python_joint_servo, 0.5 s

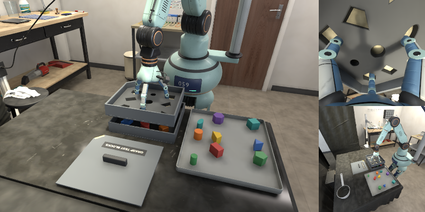R joints 16 24 124 6 23 37, 366 -108 857, 2 0 -100, 54 -84 1, 136, tips 0 -77 147, 67 38 147, -64 37 147. Torso joints 265. Base. Camera 1091 143 1280, -83 -23 -51, -29 96 3
arm.servo_j([0.271, 0.411, 2.169, 0.102, 0.402, 0.644])
arm.gripper.move(0.136)
arm.move_thumb(0.000, -0.077, 0.147)
arm.move_index(0.067, 0.038, 0.147)
arm.move_middle(-0.064, 0.037, 0.147)
torso.move(0.265)
base.move(0.000, 0.000, 0.000)

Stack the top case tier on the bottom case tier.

arm.servo_j([0.253, 0.428, 2.179, 0.122, 0.375, 0.640])
arm.gripper.move(0.122)
arm.move_thumb(0.001, -0.051, 0.151)
arm.move_index(0.026, 0.016, 0.150)
arm.move_middle(-0.027, 0.017, 0.149)
